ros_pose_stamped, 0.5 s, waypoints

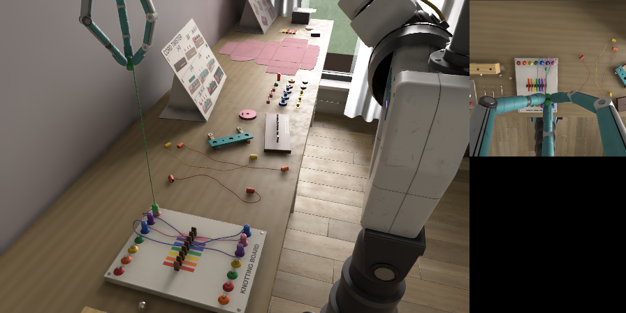R 489 20 426, -1 -1 -100, -43 -90 1, 8, tips 0 -11 198, 9 5 199, -9 5 199. Base. Camera 114 502 645, 28 -76 -59, -93 -36 1
pose: {position: {x: 0.4893, y: 0.0201, z: 0.4260}, orientation: {x: 0.975, y: -0.221, z: -0.004, w: 0.004}}
gripper: {position: 0.0079}
thumb: {thumb_x: 0.0000, thumb_y: -0.0105, thumb_z: 0.1984}
index: {index_x: 0.0091, index_y: 0.0054, index_z: 0.1987}
middle: {middle_x: -0.0086, middle_y: 0.0052, middle_z: 0.1987}
base: {forward: 0.0000, left: 0.0000, turn_left: 0.000}

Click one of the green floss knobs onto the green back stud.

pose: {position: {x: 0.5693, y: 0.0636, z: 0.3932}, orientation: {x: 0.975, y: -0.221, z: 0.001, w: 0.003}}
gripper: {position: 0.0068}
thumb: {thumb_x: 0.0000, thumb_y: 0.0045, thumb_z: 0.1933}
index: {index_x: -0.0107, index_y: -0.0062, index_z: 0.1902}
middle: {middle_x: 0.0112, middle_y: -0.0064, middle_z: 0.1901}
